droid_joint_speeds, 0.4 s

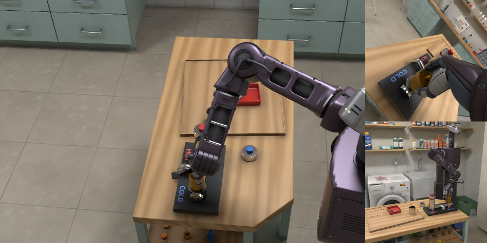R joints 100 23 -134 108 66 -81 154, 471 -154 106, 0 0 -100, 46 -89 0, 34, tips 12 14 104, 20 61 105, 6 60 105, -8 36 47, -18 35 43. Torso joints 764. Base. Camera 118 745 1319, 27 -64 -72, -94 -34 -6

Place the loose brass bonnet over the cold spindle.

[0.05, -0.13, -0.10, -0.12, 0.26, 0.05, 0.18, 0.76, 0.000, 0.000, 0.000, 0.000, 0.000, 0.000, 0.000, 0.000, 0.000, 0.000, 0.000, 0.000, 0.000, 0.000, 0.000, 0.001, 0.000, 0.000, 0.000]
